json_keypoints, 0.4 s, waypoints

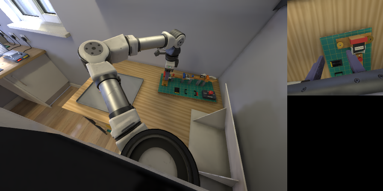R 744 29 141, 1 0 -100, 99 12 1, 56. Base. Head 18 54. Camera 239 23 572, 56 18 -81, 31 -95 0
{"arm": {"points": [742.4, 28.8, 261.1, 706.1, 24.2, 140.6, 781.9, 33.0, 141.6]}, "base": [0.0, 0.0, 0.000], "head": [0.319, 0.943]}

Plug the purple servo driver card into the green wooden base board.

{"arm": {"points": [691.1, 168.1, 238.9, 654.1, 163.1, 118.7, 729.8, 173.2, 119.2]}}
